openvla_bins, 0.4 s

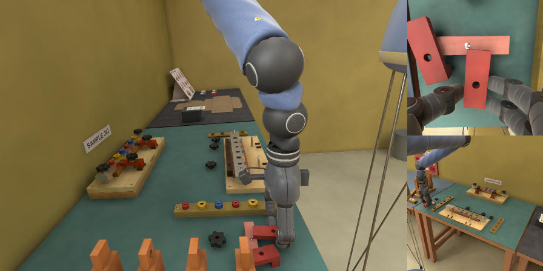R 170 212 505, 9 93 36, 14 -37 92, 26, tips 0 -25 177, 15 25 178, -15 24 178. Camera 426, -9 -93 -36

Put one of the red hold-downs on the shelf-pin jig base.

127 120 126 128 128 128 15 128 144 120 128 115 123 128 115 122
